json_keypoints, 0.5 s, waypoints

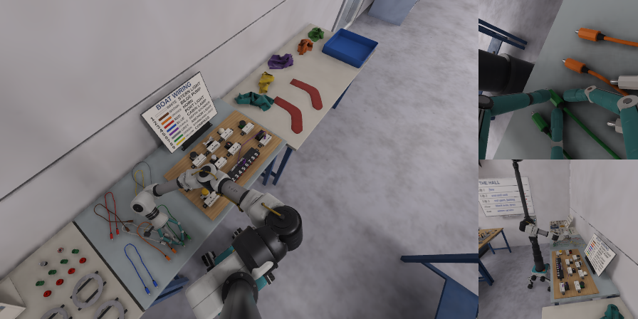R 288 158 2, -70 -10 -70, 70 10 -71, 19, tips 0 -18 200, 14 6 199, -14 6 199. Base. Camera 33 -40 1099, 38 -27 -89, -59 -81 0
{"arm": {"points": [372.4, 169.7, 86.7, 274.5, 155.9, 16.0, 301.5, 159.9, -11.6], "thumb": [0.0, -17.6, 199.7], "index": [13.7, 6.2, 198.7], "middle": [-13.6, 5.9, 198.8]}, "base": [0.0, 0.0, 0.000]}

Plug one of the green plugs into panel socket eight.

{"arm": {"points": [371.9, 169.2, 85.2, 280.8, 156.3, 7.6, 294.7, 158.3, -6.6], "thumb": [0.0, -13.6, 199.7], "index": [1.4, 2.3, 197.1], "middle": [3.4, 1.6, 195.3]}, "base": [0.0, -0.1, 0.000]}
